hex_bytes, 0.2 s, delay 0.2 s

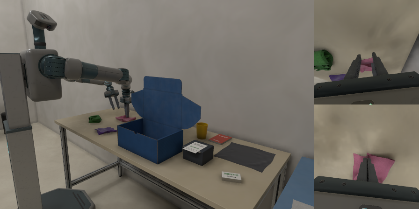R -258 504 1735, 2 100 -2, 72 -3 -69, 2. L -372 457 1835, 33 85 -41, 78 -1 63, 39. Base. Camera 528, 0 23 97, 100 0 0

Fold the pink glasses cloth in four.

800800800800800800FD2800800800800800800B2B800800800
